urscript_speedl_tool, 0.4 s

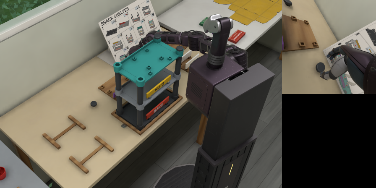R -31 1346 1593, -3 100 0, -99 -3 13, 49, tips 13 9 104, 20 70 105, 6 70 105, -8 34 55, -18 33 50. Base. Camera 1405, 0 71 70, 100 -1 0

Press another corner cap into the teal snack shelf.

speedl(in_tool([0.001, -0.003, 0.022, 0.00, 0.00, 0.00]), a=5)
rq_move(100)
set_thumb([0.000, 0.000, 0.000])
set_index([0.000, 0.000, 0.000])
set_middle([0.000, 0.000, 0.000])
set_ring([0.000, 0.000, 0.000])
set_little([0.000, 0.000, 0.000])
set_base([0.000, 0.000, 0.000])
